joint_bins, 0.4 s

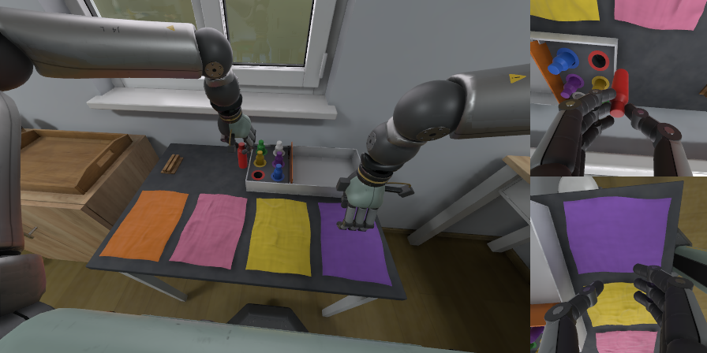R joints 134 40 -125 132 -65 22 -2, 403 -190 141, 0 0 -100, -100 1 0, 43, tips 0 -31 145, 23 29 147, 0 30 147, -23 29 147. L joints 121 28 -113 101 -70 6 72, 612 129 184, 34 -2 -94, 1 100 -2, 16, tips 0 16 144, 23 -13 145, 0 -18 147, -23 -13 145. Torso joints 606. Base. Head 5 48. Camera 133 7 571, 66 6 -75, 9 -100 0

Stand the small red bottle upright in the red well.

128 128 128 128 128 128 128 88 128 128 128 128 128 128 128 128 128 128 128 128 125 115 134 131 125 125 144 3 128 128 128 128 128 128 128 128 128 128 128 128 128 128 128 128 128 128
